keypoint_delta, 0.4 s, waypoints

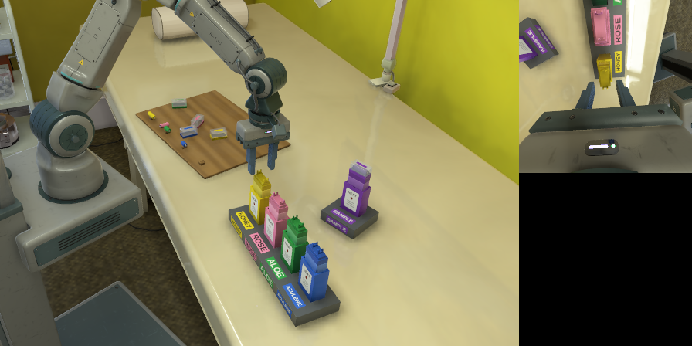R 36 705 995, 0 100 0, -90 0 -43, 40. Base. Camera 886, 3 59 81, 100 -4 0

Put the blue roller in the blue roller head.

R449482573500500503503500498 B500500500
